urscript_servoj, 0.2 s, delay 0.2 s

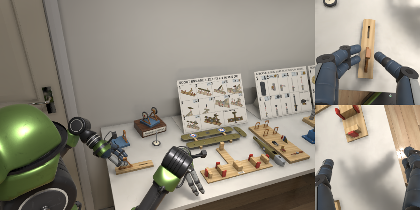R joints 24 10 129 32 -86 125, 562 -380 84, 45 -24 -86, -77 -60 -23, 126, tips 0 -75 146, 12 74 147, -12 74 147. L joints -22 10 121 53 -98 77, 507 -81 61, 52 -47 -71, -67 -74 0, 24, tips 0 21 145, 12 -20 146, -12 -20 147. Torso joints 449. Base. Camera -68 -562 728, 77 43 -47, 49 -87 2
servoj([0.4258, 0.1799, 2.2432, 0.5597, -1.5065, 2.1746]) # right
rq_move(0) # right
set_thumb([0.000, -0.075, 0.146]) # right
set_index([0.012, 0.074, 0.147]) # right
set_middle([-0.012, 0.074, 0.147]) # right
servoj([-0.3821, 0.1663, 2.1104, 0.9252, -1.7088, 1.3362]) # left
rq_move(206) # left
set_thumb([0.000, 0.021, 0.145]) # left
set_index([0.012, -0.020, 0.146]) # left
set_middle([-0.012, -0.020, 0.147]) # left
set_torso([0.449])
set_base([0.000, 0.000, 0.0000])

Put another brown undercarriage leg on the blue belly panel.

rq_move(228) # left
set_thumb([0.000, 0.015, 0.145]) # left
set_index([0.012, -0.014, 0.146]) # left
set_middle([-0.012, -0.014, 0.147]) # left
set_base([0.000, 0.000, -0.0002])
